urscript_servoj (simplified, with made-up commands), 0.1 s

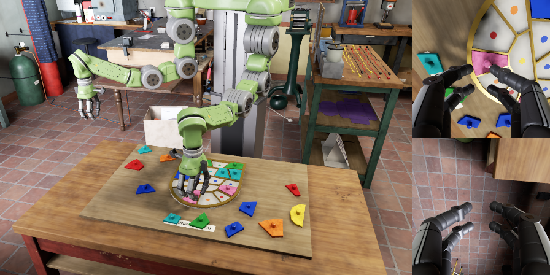R joints 36 -5 72 50 110 159 48, 440 -459 107, 0 0 -100, 90 44 0, 26, tips 18 -21 146, 18 21 147, -18 21 146, -18 -21 146. L joints 3 10 60 36 50 -135 45, 584 227 61, 0 0 -100, -100 3 0, 24, tips 18 20 146, 18 -20 146, -18 -18 146, -18 18 146. Torso joints 747. Base. Camera 1224 714 716, -72 -49 -49, -56 83 -1
right: servoj([0.6289, -0.0885, 1.2591, 0.8724, 1.9183, 2.7819, 0.8387])
right: rq_move(202)
right: set_thumb([0.018, -0.021, 0.146])
right: set_index([0.018, 0.021, 0.147])
right: set_middle([-0.018, 0.021, 0.146])
right: set_ring([-0.018, -0.021, 0.146])
left: servoj([0.0588, 0.1798, 1.0390, 0.6330, 0.8737, -2.3542, 0.7924])
left: rq_move(206)
left: set_thumb([0.018, 0.020, 0.146])
left: set_index([0.018, -0.020, 0.146])
left: set_middle([-0.018, -0.018, 0.146])
left: set_ring([-0.018, 0.018, 0.146])
set_torso([0.747])
set_base([0.000, 0.000, 0.0000])

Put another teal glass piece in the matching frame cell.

right: servoj([0.6278, -0.0851, 1.2558, 0.8715, 1.9187, 2.7810, 0.8404])
right: rq_move(201)
right: set_thumb([0.018, -0.022, 0.146])
right: set_index([0.018, 0.022, 0.147])
right: set_middle([-0.018, 0.020, 0.146])
left: servoj([0.0602, 0.3888, 0.8924, 0.5080, 0.7997, -2.2319, 0.9209])
left: rq_move(204)
left: set_index([0.018, -0.021, 0.146])
left: set_middle([-0.018, -0.020, 0.146])
left: set_ring([-0.018, 0.020, 0.146])
set_base([0.000, 0.000, -0.0003])
